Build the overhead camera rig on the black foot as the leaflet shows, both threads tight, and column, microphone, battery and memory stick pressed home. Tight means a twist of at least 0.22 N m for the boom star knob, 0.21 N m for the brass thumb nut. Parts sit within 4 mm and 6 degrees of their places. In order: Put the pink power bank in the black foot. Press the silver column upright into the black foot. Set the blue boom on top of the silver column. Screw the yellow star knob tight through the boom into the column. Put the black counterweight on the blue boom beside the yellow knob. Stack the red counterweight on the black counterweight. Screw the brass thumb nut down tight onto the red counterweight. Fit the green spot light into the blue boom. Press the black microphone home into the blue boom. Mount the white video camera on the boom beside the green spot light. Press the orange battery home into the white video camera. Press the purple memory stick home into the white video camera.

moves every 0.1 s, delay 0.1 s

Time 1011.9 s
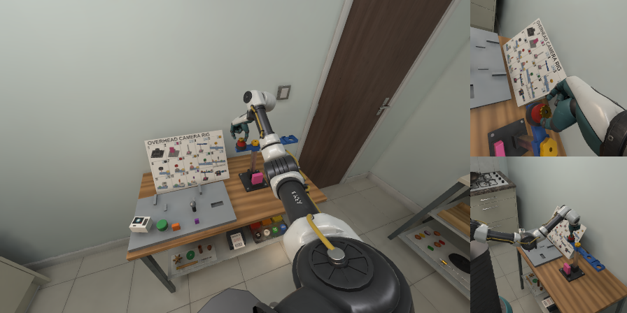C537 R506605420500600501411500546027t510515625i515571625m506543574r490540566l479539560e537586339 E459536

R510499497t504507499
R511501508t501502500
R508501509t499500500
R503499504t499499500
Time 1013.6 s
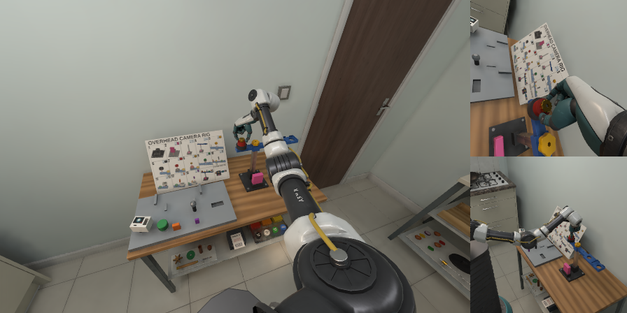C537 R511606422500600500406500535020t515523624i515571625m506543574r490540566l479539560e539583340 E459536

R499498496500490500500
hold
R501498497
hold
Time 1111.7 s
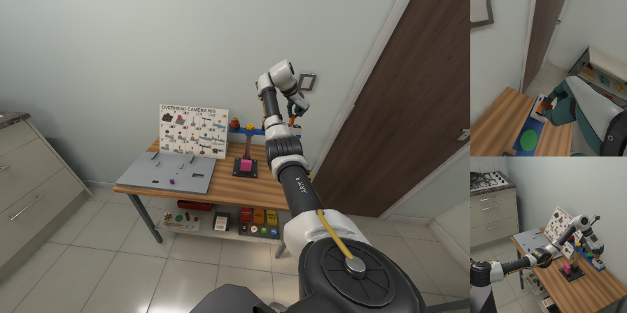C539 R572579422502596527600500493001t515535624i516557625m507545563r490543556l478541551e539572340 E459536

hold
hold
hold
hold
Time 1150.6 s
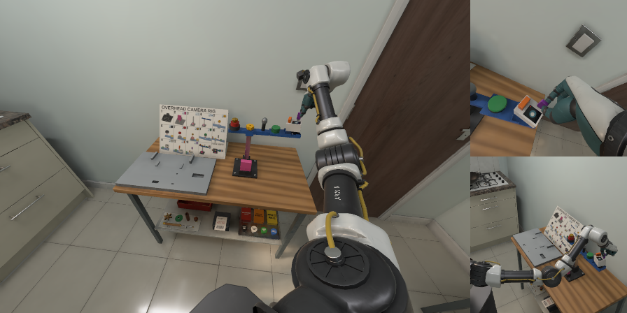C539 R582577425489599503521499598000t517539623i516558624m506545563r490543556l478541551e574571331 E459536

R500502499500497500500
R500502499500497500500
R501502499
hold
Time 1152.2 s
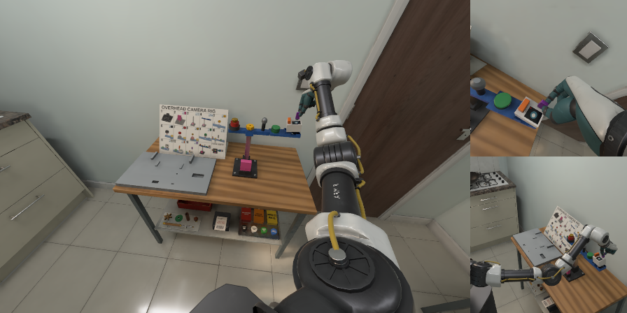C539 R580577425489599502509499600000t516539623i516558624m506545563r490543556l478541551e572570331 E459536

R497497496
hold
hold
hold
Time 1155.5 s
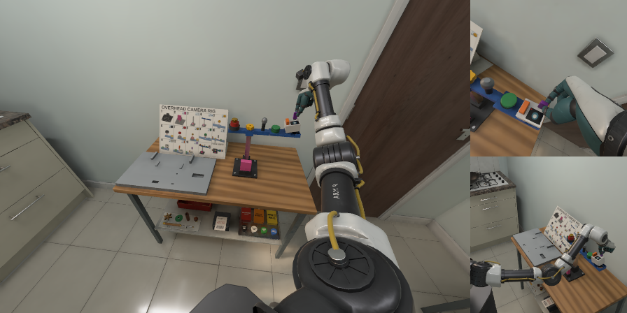C539 R577577425489599501504499600000t515539623i516558624m506545563r490543556l478541551e572570332 E459536

R503501498
R504501499
R504501499
R504502499
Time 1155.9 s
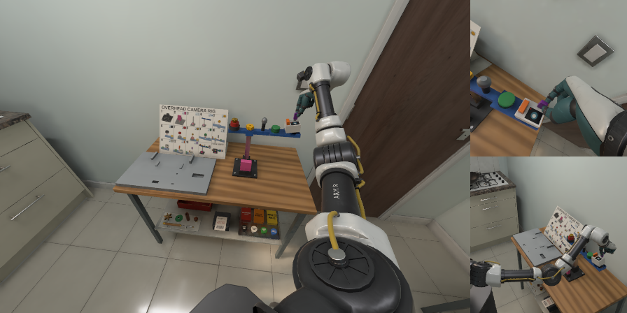C539 R578578426489599501504499600000t516540623i517558624m506545563r490543556l478541551e572570332 E459536

R504502499
R504501499
R503501499
R504501500
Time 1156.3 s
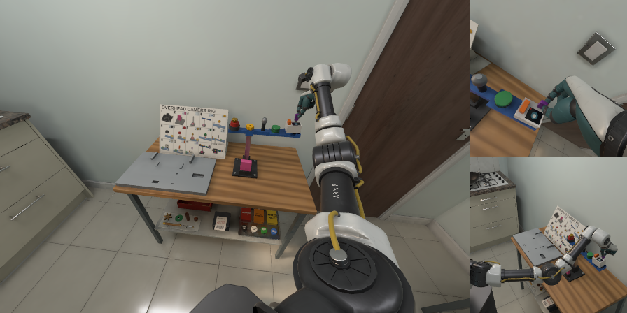C539 R580579426488599501504499600000t516539623i517558624m506545563r490543556l478541551e571570332 E459536

R505501500
R504501499
R503501498
R503502498
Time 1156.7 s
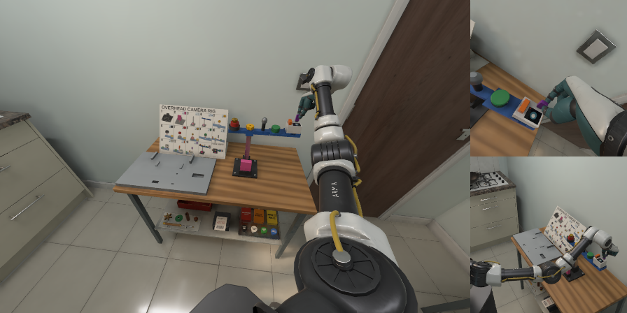C539 R582581427488599501504499600000t516539623i517558624m506545563r490543556l478541551e570569333 E459536

R502503498
R501503498
R500502497
R500502497
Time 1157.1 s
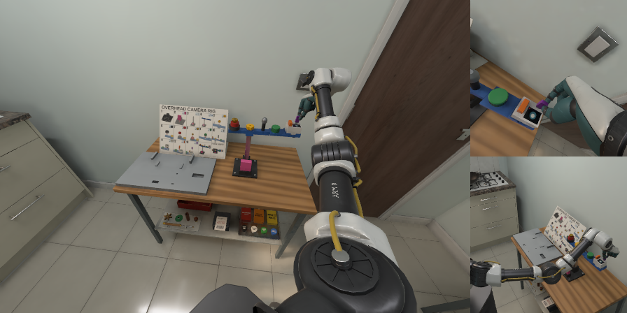C539 R583583428489599501504499600000t516540623i517558624m506545563r490543556l478541551e570569333 E459536

R500502497
R499498497
hold
hold
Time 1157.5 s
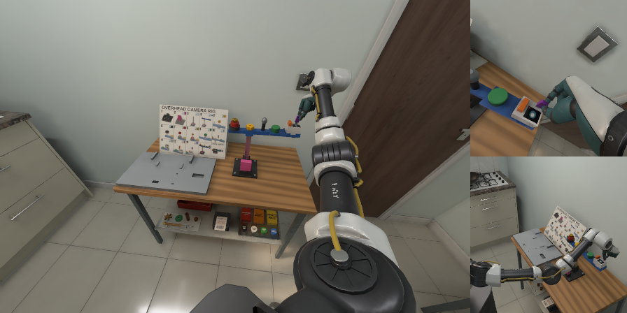C539 R583582428488599502504499600000t517540623i517558624m506545563r490543556l478541551e571570333 E459536

hold
hold
hold
hold
R499500497
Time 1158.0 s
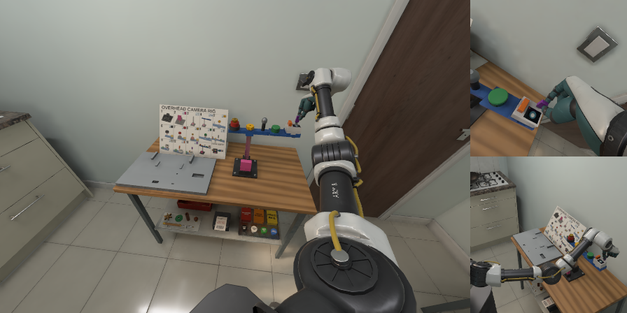C539 R583583428489599501504499600000t516540623i517558624m506545563r490543556l478541551e570569333 E459536

R499501497
R500502497
R500503498
R499504498
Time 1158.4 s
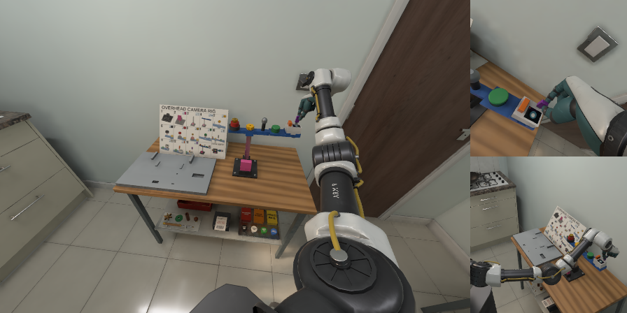C539 R583583428488599502504499600000t516540623i517558624m506545563r490543556l478541551e571570332 E459536

R498504498
R499504498
R499498498500500500500
hold
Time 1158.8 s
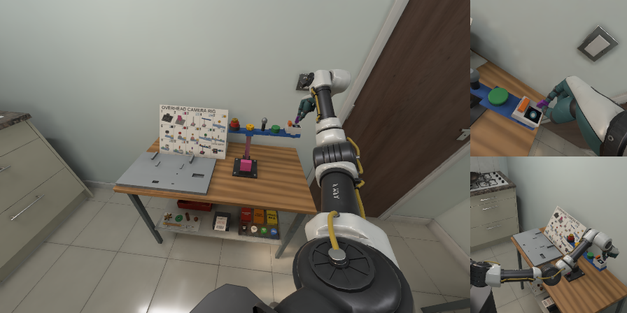C539 R583583428489599502504499600000t516540623i517558624m506545563r490543556l478541551e572570332 E459536

hold
hold
hold
hold
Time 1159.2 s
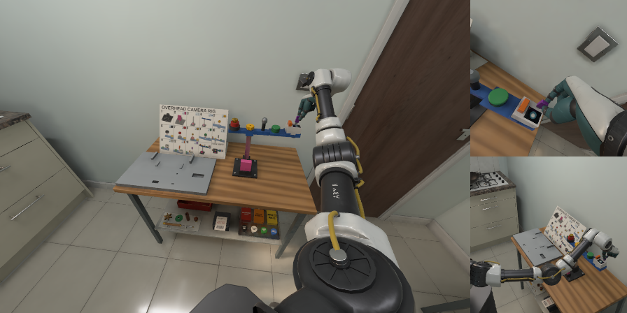C539 R583583428488599502504499600000t516540623i517558624m506545563r490543556l478541551e571570332 E459536

R499498497
hold
hold
hold
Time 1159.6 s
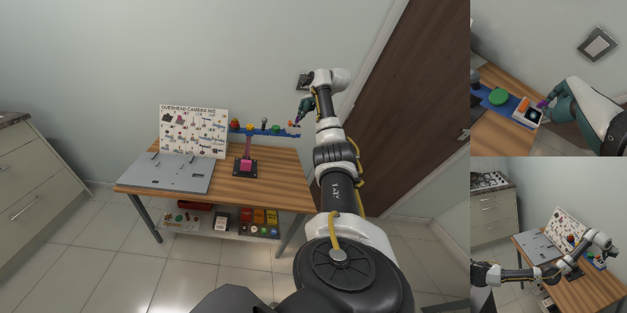C539 R583583428488599502504499600000t516540623i517558624m506545563r490543556l478541551e571570332 E459536

R500499498t503512496i501489496
Rt501504499i500496499
Rt500499500i500501500
Rt500498500i500502500
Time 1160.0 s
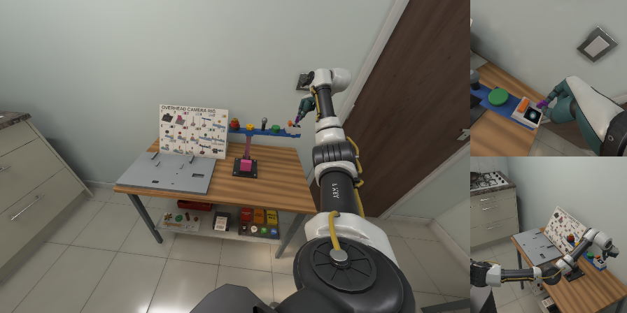C539 R583583428488599502504499600000t516539623i517558625m506545563r490543556l478541551e571570332 E459536

hold
R499499497i500501500
hold
hold
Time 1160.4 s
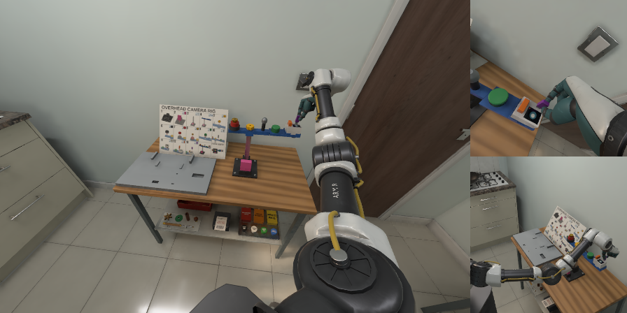C539 R583583428488599501504499600001t516537623i517561625m506545563r490543556l478541551e571570332 E459536

Rt500497500m500500502r500499501l500499501
Rt499496500i499500500m500501504r500499504l500499504
Rt499492501i499504501m500499506l500499503
Rm500499503r500499507l501499506
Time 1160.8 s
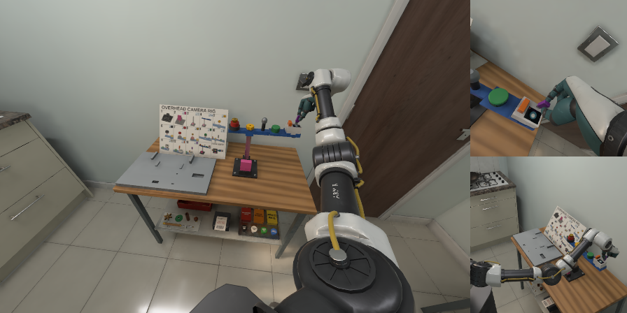C539 R583583428489599502504499600003t516535623i517561625m506545565r490542558l478541553e571570332 E459536

Ri499503500m500498505r500499505l501499504
Rt500498500m500499505r500499504l501499504
hold
Rr500500501
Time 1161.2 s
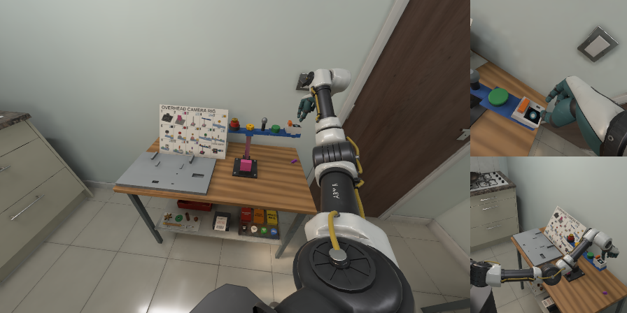C539 R583583428489599502504499600010t515529624i515565625m506543572r490540565l479539559e571570332 E459536

Rm500501501
hold
hold
hold
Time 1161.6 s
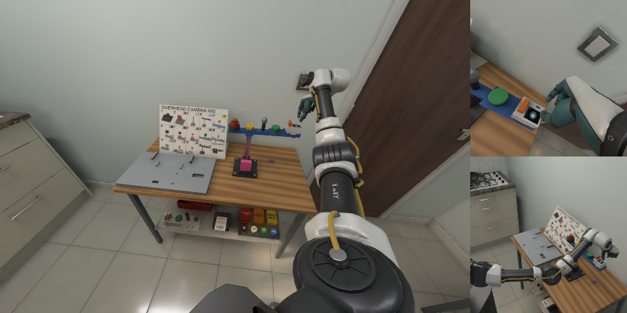C539 R583583428489599502504499600011t515528624i515565625m506544574r490540566l479539559e571570332 E459536

hold
hold
R498498497500500498500
R497498497499500496500
R496498497499501495500
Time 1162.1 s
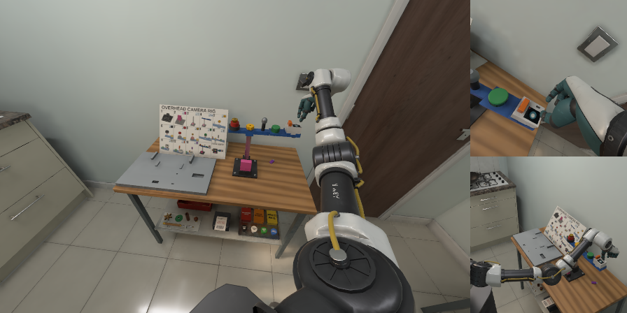C539 R583583428490599502504499600011t515528624i515565625m506544574r490540566l479539560e571570332 E459536

R496498497499501495500
R496497497499501494500
R497496498499501495500
R497497498
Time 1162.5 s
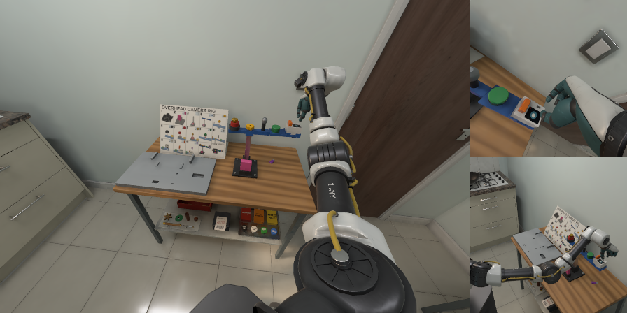C539 R582583428497600500505500600011t515528624i515565625m506544574r490540566l479539560e567571334 E459536

R499498497500500499500
hold
hold
Rt500498501i500502501
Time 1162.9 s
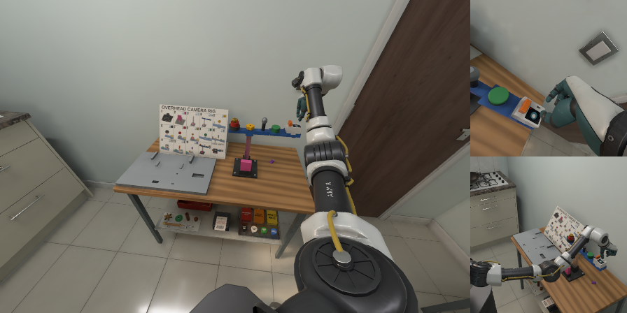C539 R581582428500600499506501600011t515528624i515565625m506544574r490540566l479539560e566571334 E459536

Rt499490502i499512502
Rt499477502i499526502
Rt500467499i500533498
Rt501471497i501526496
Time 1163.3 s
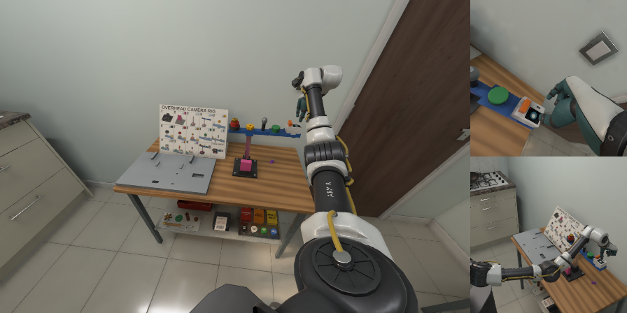C539 R581582428500600499506501600030t514517626i514580628m506544574r490540566l479539560e566571334 E459536

hold
hold
hold
hold
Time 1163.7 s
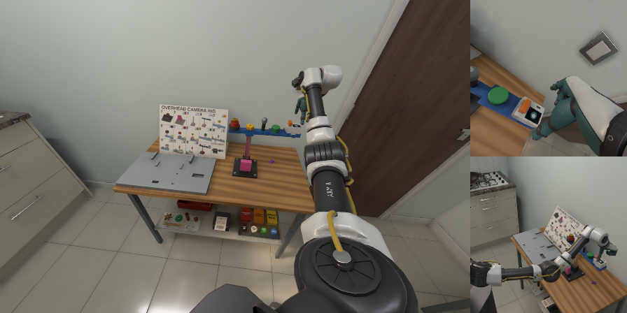C539 R581582428500600499506501600070t515489623i515604624m506544574r490540566l479539560e566571334 E459536

R502497498501500498500t500511501i500488501
R506497498502499496500
R509499499502498494500t500513499i500488498
R514503499503498493500t500510494i500489488
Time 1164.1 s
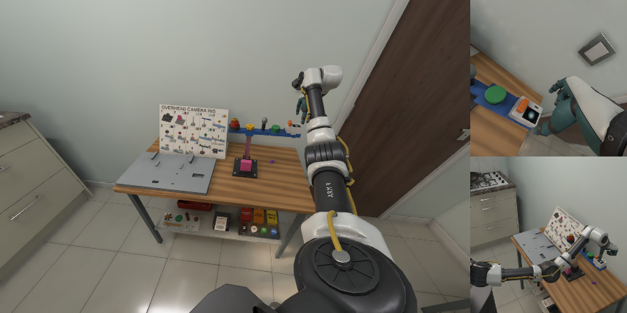C539 R583582428504600501504499600054t515499624i515593625m506544574r490540566l479539560e566571334 E459536

R518508499503498490500t500512488i501487483
R524515498501497487500t500511484i501490486
R527525497499496485500t501512488i501490494
R530534495497496484500t501510494i500497499
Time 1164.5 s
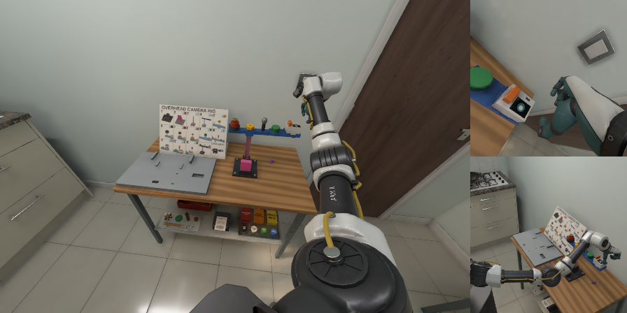C539 R592587429519598504500496600031t516515610i516577608m506544574r490540566l479539560e571573332 E459536

R530539492496496485500t500503498i500495500
R528541489495497487500t500503500
R526542488494497489500t500502500
R524545487494496490500t500501500
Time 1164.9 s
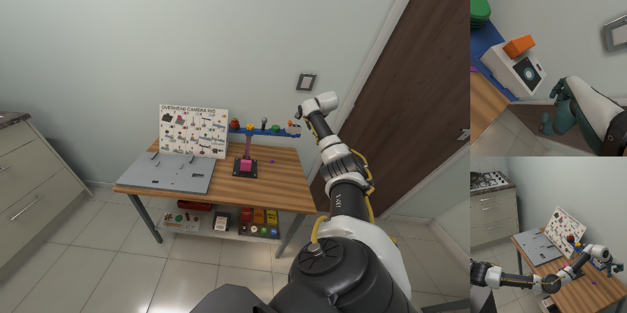C539 R605605426539592499495504600021t516522607i517571608m506544574r490540566l479539560e579577326 E459536

R520547487494494491500t500504498i501494498m500500499r500500499l500500499
R517547487495492492500t500501500i500501500m500500501r500500501l500501500
R509549489497489494500i500502500m500500501r500500501l500500501
R501550491499486495500l500500501
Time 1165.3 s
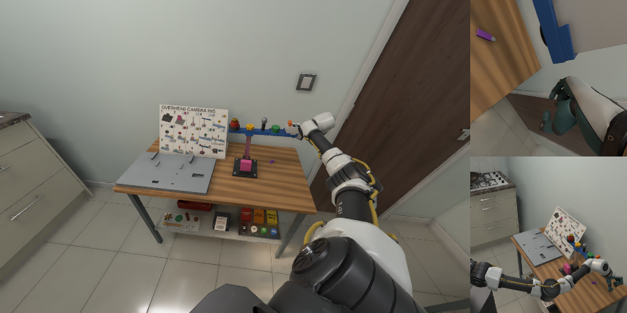C539 R614625422551586496486513598017t516524606i517569607m506544574r490540566l479539559e584581321 E459536

R489545495501483497500
R480539498503482499500
R472532501505482501500
R465527503506482502500
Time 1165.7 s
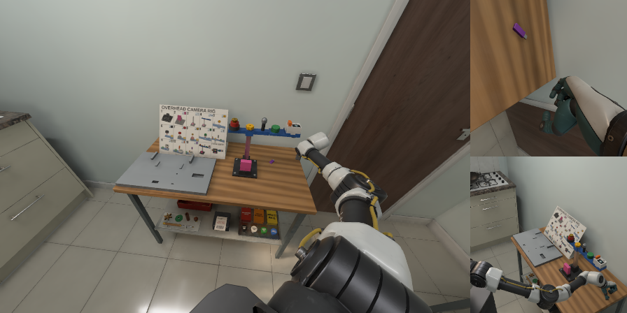C539 R609644422553584510463512592019t516524607i517571607m506544575r490540566l479539560e586587316 E459536

R460519506507483502500
R457514508508484502500
R454509511509484501500
R453506513509485500500
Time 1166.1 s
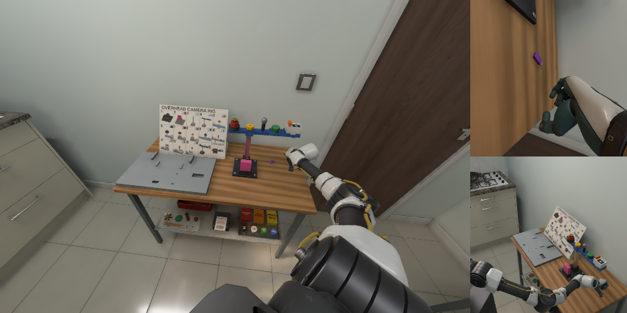C539 R592653427546583532441502581019t516524607i517571607m506544575r490540566l479539560e585594314 E459536

R455502514508488499500
R461500513506491498500
R468499511503494497500
R475499508501496496500
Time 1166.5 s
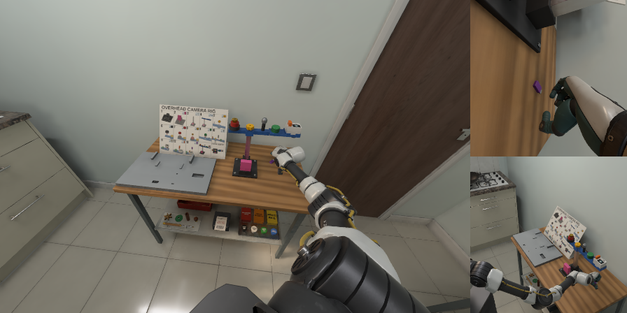C539 R575655434541578547429495570019t516524607i517571607m506544575r490540566l479539560e576603315 E459536

R480499505499497496500
R485499503499498497500
R491498501
R497498499
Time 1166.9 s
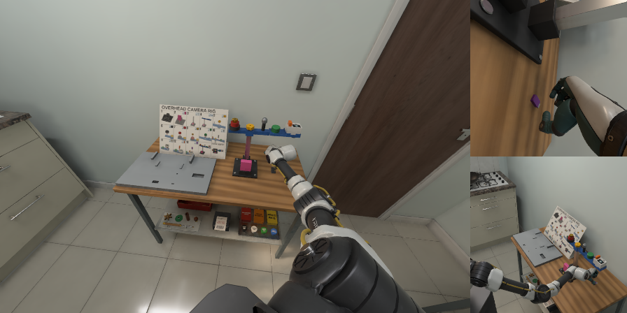C539 R567655437543576548426500567019t516524607i517571607m506544575r490540566l479539560e566606319 E459536

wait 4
R500497498
hold
R500497499
hold
hold
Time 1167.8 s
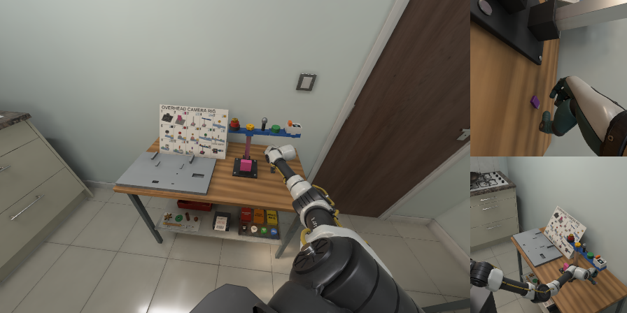C539 R567655437543576548426500567019t516524607i517571607m506544575r490540566l479539560e565606319 E459536

hold
R499505497500499500500
R499512496499498500500
R499515497
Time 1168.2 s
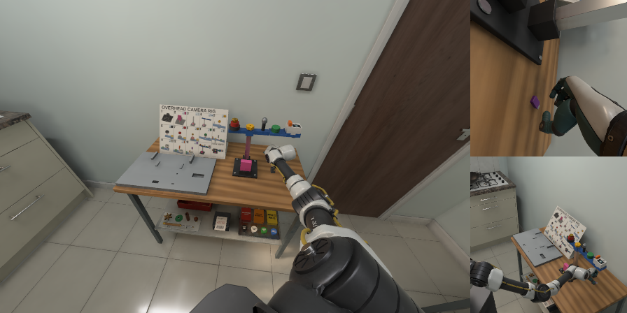C539 R567655437543576548426500567019t516524607i517571607m506544575r490540566l479539560e565606319 E459536

R499512498
R499511497
R499507497
R500503497
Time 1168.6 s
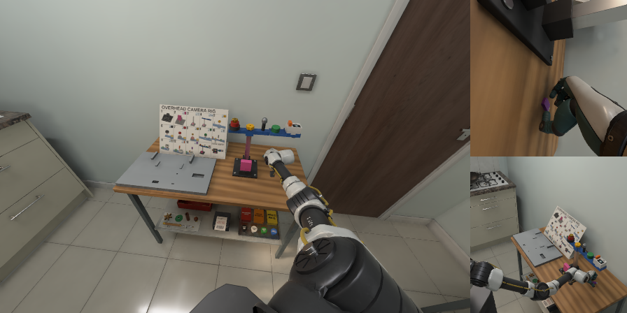C539 R566663437542577548425500566019t516524607i517571607m506544575r490540566l479539560e561607320 E459536

hold
hold
hold
R499498498
hold
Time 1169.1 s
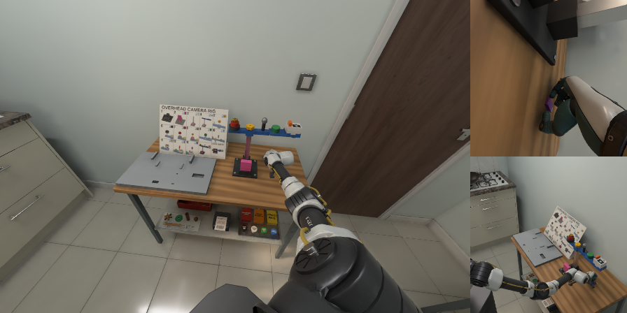C539 R566664437542577548425500566019t516524607i517571607m506544575r490540566l479539560e560607321 E459536

R499499497
hold
hold
Rt501499500
hold
Ri500500501
Rt501500500
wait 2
R500499498t501505500i501495500
hold
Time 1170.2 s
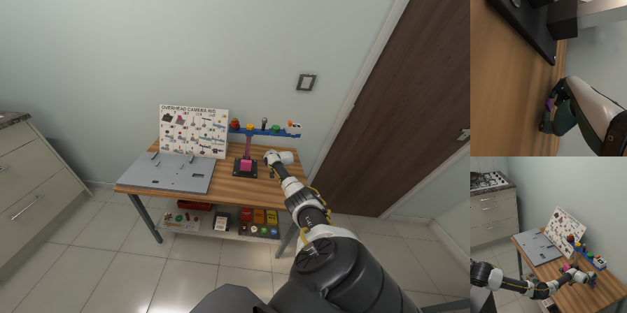C539 R566664437542577548425500566019t517523606i517570608m506544575r490540566l479539560e560607321 E459536

Ri500495500
Rt500502500i500495500
Ri500495500
R500499497t500502500i500495500
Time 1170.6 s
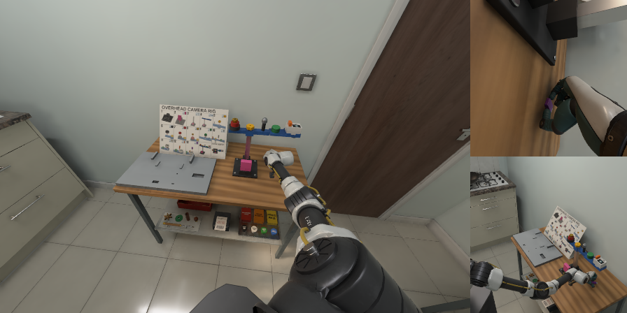C539 R566664437542577548425500566012t517528606i517565608m506544575r490540566l479539560e560607321 E459536

Rt500503500i500495500
Rt500504500i500495500
R500498497t500501500i500499500
Rt500501499i500498499m500500499r500500499l500500499
